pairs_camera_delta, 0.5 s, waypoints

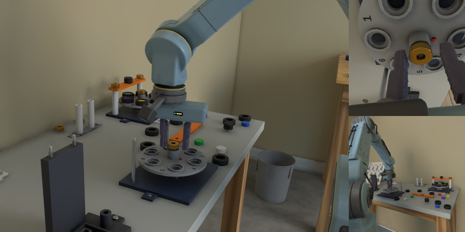R -16 51 739, -6 94 33, 98 12 -17, 34. Base. Camera 367, 5 -95 -32

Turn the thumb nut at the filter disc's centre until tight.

position x=+5 y=+5 z=-14 rotation rx=+3.7 ry=-61.3 rz=-21.2 | base forward=+0 left=+0 turn_left=+0.0
